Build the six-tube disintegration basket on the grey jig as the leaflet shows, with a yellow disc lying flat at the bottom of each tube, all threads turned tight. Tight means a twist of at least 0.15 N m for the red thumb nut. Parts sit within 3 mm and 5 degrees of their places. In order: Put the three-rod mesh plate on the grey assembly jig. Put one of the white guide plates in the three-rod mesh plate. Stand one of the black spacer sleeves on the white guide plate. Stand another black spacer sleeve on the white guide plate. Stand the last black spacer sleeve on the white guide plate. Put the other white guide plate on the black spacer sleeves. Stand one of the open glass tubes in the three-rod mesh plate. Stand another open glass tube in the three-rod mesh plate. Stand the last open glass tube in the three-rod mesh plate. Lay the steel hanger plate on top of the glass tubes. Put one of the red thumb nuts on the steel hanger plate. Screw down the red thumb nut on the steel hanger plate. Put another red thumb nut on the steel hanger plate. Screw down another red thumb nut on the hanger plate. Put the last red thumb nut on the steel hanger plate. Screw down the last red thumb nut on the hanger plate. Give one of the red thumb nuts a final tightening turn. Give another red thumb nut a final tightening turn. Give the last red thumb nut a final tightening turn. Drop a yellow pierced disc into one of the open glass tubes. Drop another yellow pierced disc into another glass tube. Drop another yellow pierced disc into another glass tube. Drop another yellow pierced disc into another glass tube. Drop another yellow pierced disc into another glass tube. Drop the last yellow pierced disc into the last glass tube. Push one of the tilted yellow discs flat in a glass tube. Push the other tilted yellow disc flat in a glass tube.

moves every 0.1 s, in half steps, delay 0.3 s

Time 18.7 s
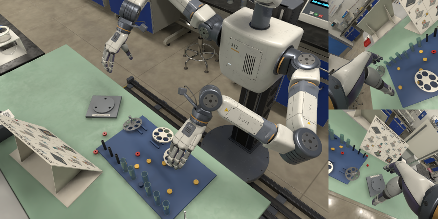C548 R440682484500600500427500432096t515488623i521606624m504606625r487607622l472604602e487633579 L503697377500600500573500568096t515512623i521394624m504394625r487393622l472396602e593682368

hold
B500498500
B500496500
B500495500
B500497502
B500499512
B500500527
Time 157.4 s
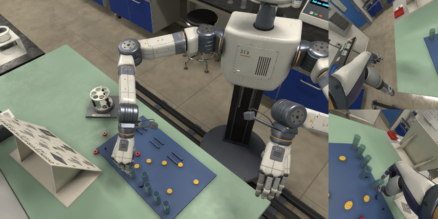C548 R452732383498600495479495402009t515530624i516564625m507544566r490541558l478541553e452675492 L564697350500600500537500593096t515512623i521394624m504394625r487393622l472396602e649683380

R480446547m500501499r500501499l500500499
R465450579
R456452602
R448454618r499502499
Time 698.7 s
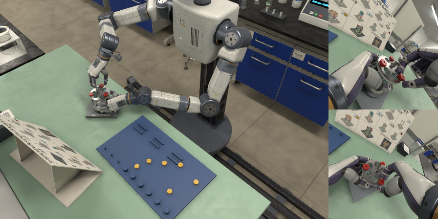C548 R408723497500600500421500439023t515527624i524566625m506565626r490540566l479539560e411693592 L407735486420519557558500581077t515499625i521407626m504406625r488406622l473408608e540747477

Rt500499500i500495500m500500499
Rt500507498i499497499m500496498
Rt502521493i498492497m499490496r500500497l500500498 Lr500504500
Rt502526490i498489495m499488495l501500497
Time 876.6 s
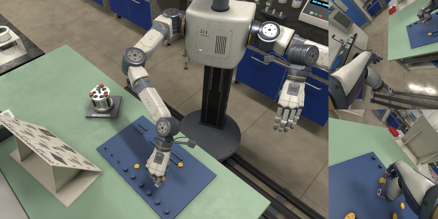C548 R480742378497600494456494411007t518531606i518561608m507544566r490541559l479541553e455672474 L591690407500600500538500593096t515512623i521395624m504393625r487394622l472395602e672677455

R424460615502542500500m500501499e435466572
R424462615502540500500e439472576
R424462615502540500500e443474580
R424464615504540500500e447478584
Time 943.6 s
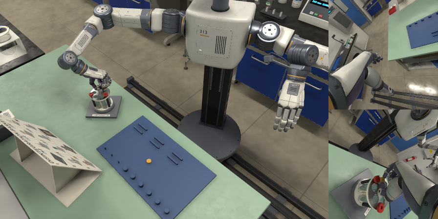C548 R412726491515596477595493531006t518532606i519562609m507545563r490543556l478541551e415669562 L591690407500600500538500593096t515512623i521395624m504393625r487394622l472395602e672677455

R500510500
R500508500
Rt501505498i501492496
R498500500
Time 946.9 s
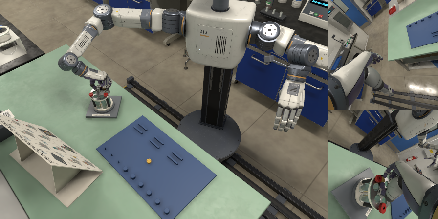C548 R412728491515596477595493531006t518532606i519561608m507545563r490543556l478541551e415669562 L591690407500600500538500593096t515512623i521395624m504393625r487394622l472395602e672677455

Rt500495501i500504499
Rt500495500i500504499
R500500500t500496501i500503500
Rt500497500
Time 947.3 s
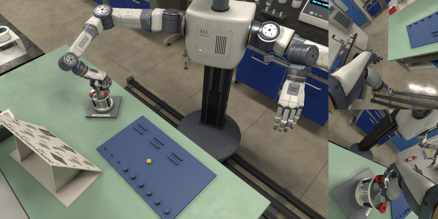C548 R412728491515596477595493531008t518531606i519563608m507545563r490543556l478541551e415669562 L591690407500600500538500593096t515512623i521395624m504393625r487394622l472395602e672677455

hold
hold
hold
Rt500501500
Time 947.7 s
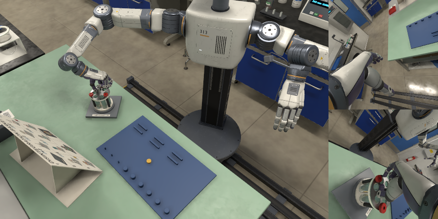C548 R412728491515596477595493531014t518526606i519567608m507545563r490543556l478541551e415669562 L591690407500600500538500593096t515512623i521395624m504393625r487394622l472395602e672677455

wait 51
R500474500t499497500i499503500m500500501r500499501l500500501
R500446500m500499505r500498503l500500503
R502424500t500499500i499502500m500498507r500497504l500499503
R506426494500504500500m500499507r500499506l501498505
R523450465502512502500m499500506l500499503
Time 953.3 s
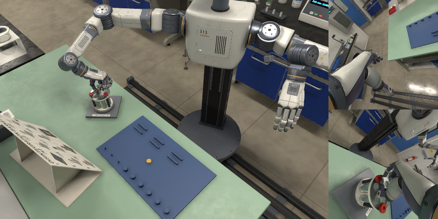C548 R412725491515596477595493531016t517525606i518568608m507545563r490542557l478541552e415668563 L591690407500600500538500593096t515512623i521395624m504393625r487394622l472395602e672677455

R540480435506522502500r500499503l500500503
R559506404508530502500r500500502l500500502
R572520385508536502500m500500501r500500502e494480436
R578528377508538500500r500500502
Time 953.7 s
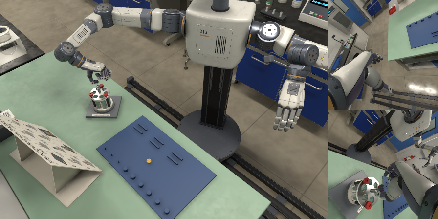C548 R413713489513596476596494528016t517525606i517569608m507543572r490540563l478540556e415667563 L591690407500600500538500593096t515512623i521395624m504393625r487394622l472395602e672677454

R576532377508538500500l501500501
R576538377508538500500r500500501
R575542375508540500500
R576542377508540500500l500499501e512496403
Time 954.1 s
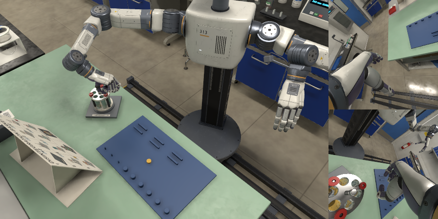C548 R426716468507598480600494506016t517525606i517569608m506543574r490540565l478540558e414664551 L591690407500600500538500593096t515512623i521395624m504393625r487394622l472395602e672677454

R576544377508540498500e520494395
R574546377508540498500e528498391
R574550379508540498500e534508395
R574552379508540496500e542512394
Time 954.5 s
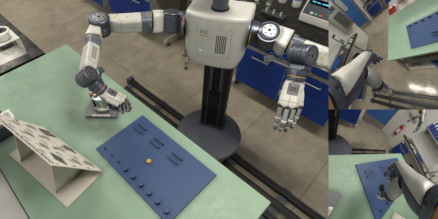C548 R440723445503599486598494480016t517525606i517569608m506543574r490540566l479539559e415663532 L591690407500600500538500593096t515512623i521395624m504393625r487394622l472395602e672677454

R570554381506540496500e550514394
R566556388506538496500
R560558400506536496500e555538412
R543556428504526498500e542542438
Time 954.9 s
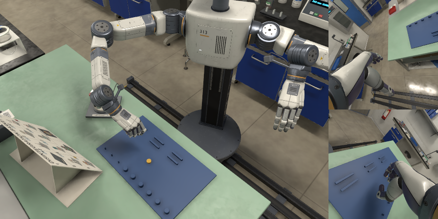C548 R455732421502600492589494455016t517525606i517569608m506543574r490540566l479539560e422664511 L591690407500600500538500593096t515512623i521395624m504393625r487394622l472395602e672677454

R522548457502518498500
R507530484
hold
R500502500
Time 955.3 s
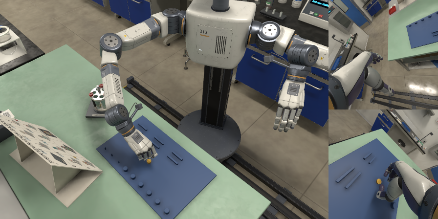C548 R467743402504600496576495436016t517525606i517569608m506543574r490540566l479539560e432670493 L591690407500600500538500593096t515512623i521395624m504393625r487394622l472395602e672677455

hold
hold
hold
hold
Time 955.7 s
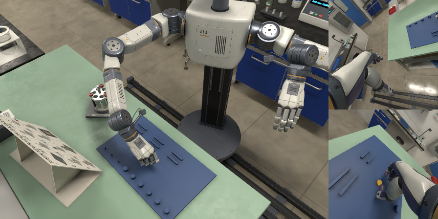C548 R468747400504600496574494433016t517525606i517569608m506543574r490540566l479539560e434672492 L591690407500600500538500593096t515512623i521395624m504393625r487394622l472395602e672677454

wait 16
R500514500
R498526498
R498532498
R500524498498500500500
R500516502
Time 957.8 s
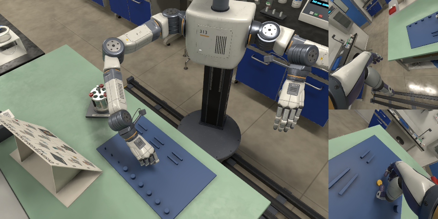C548 R468748400504600496574494433016t517525606i517569608m506543574r490540566l479539560e434674491 L591690407500600500538500593096t515512623i521395624m504393625r487394622l472395602e672677455

hold
R500500500
hold
hold
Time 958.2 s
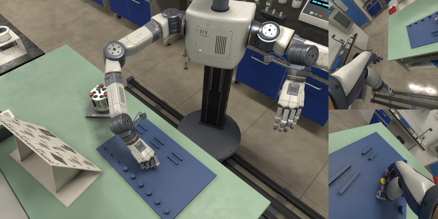C548 R468753400504600496574494433016t517525606i517569608m506543574r490540566l479539560e434677491 L591690407500600500538500593096t515512623i521395624m504393625r487394622l472395602e672677455

hold
hold
hold
hold
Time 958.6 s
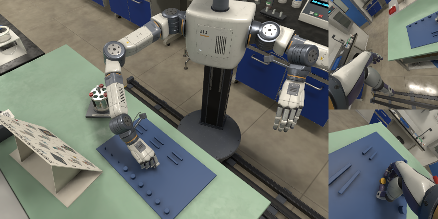C548 R468753400504600495574494433016t517525606i517569608m506543574r490540566l479539560e434677491 L591690407500600500538500593096t515512623i521395624m504393625r487394622l472395602e672677455

Rt500505500i500495500
hold
Ri500495500
Ri501495500
Rt500501500i501495500
Rt500502500
Rt500499499i500498498
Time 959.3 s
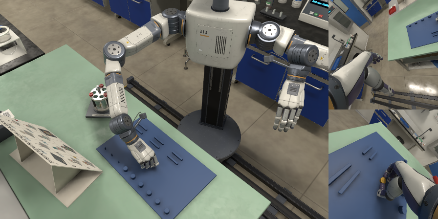C548 R468753400504600495574494433009t517530606i518564608m506543574r490540566l479539560e434677491 L591690407500600500538500593096t515512623i521395624m504393625r487394622l472395602e672677455

Rt500502498i500496497m500500498r500500498l500501498
Rt501505497i501494496m500500497r500500497l501500497
Rt501506498i501495498m500500497r500500497l501501497
Rt500507498i501493498m500500497r500500497l501501497
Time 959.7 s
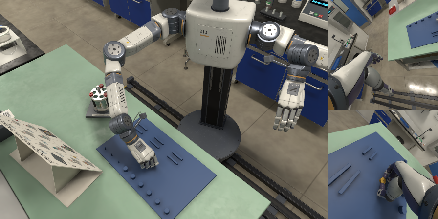C548 R468753400504600495574494433007t517529606i518561608m506543574r490540566l479539560e434677491 L591690407500600500538500593096t515512623i521395624m504393625r487394622l472395602e672677455

Rm500500497r500500497
Rt500506497i501492497m500500497r500500497l500500498
Rm500500497r500500497l500500498
hold
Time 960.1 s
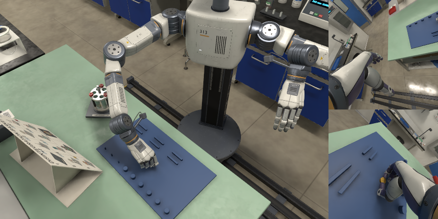C548 R468753400504600495574494433006t518531606i518561608m506543570r490540562l479540556e434677491 L591690407500600500538500593096t515512623i521395624m504393625r487394622l472395602e672677455

Rm500500497r500501497l500501498
hold
hold
Rm500501498r499501499l500501499
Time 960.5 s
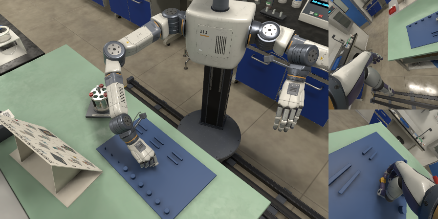C548 R468753400504600495574494433006t518531606i518561608m506543566r491540559l479540553e434677491 L591690407500600500538500593096t515512623i521395624m504393625r487394622l472395602e672677455

hold
hold
Rm500501500r500501499l500500499
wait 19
R500476500
R498452502500498500500
R489436516500490500500e485460515
R477442539500478500500
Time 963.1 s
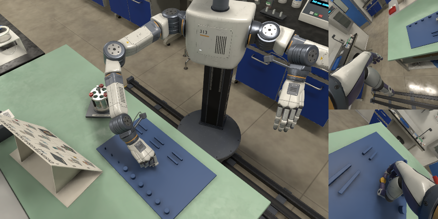C548 R468753400504600495574494433007t518531606i518561608m506545563r490542556l478542551e434677491 L591690407500600500538500593096t515512623i521395624m504393625r487394622l472395602e672677455

R456444568500462500500
R439448594502450500500
R428450611502442500500e459486570
R426454619502440500500e463486569
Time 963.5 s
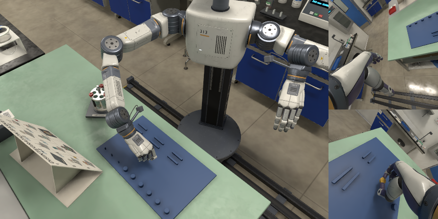C548 R466742403504600496578494438007t518531607i518561608m506545563r490542556l478542551e431670495 L591690407500600500538500593096t515512623i521395624m504393625r487394622l472395602e672677455

R426456621502440500500e468484563
R424460621502438500500e472490565
R422462623502438498500e476488561
R422466623502438498500e480486559
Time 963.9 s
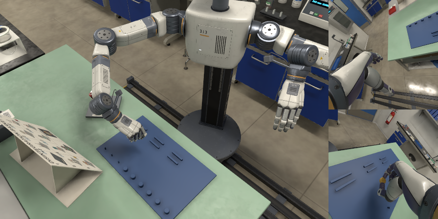C548 R453733423505600497595494469007t518531607i518561608m506545563r490542556l478542551e423668507 L591690407500600500538500593096t515512623i521395624m504393625r487394622l472395602e672677455

R422468623504440500500e484484557
R424470623504440502500
R424474623504440500500
R424480623502440500500
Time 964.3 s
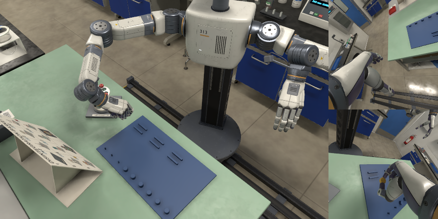C548 R438725447506600499599494509007t518531607i518561608m506545563r490542556l478542551e418666520 L591690407500600500538500593096t515512623i521395624m504393625r487394622l472395602e672677455

R428488615502444500500e490496560
R438498598502452502500e494494554
R460514565504466502500e497500534
R481528533502482500500
